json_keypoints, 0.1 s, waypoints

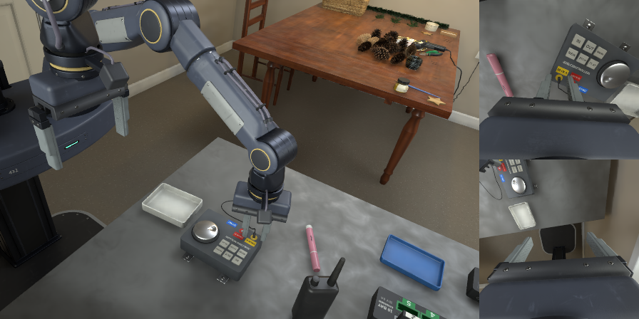R 443 -51 291, 0 0 -100, 0 -100 0, 110. L 659 159 48, 0 0 -100, -91 -41 0, 30. Camera 844 -297 617, -38 69 -61, 82 56 12
{"right": {"points": [443.0, -51.1, 411.1, 442.8, 13.9, 291.1, 442.8, -116.1, 291.1]}, "left": {"points": [658.2, 159.0, 168.1, 635.9, 149.3, 48.0, 681.3, 169.6, 48.3]}}

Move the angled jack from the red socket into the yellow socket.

{"right": {"points": [442.6, -50.5, 410.7, 442.5, 14.4, 290.7, 442.5, -115.6, 290.7]}, "left": {"points": [658.7, 158.2, 167.5, 636.2, 149.0, 47.4, 681.4, 169.7, 47.6]}}
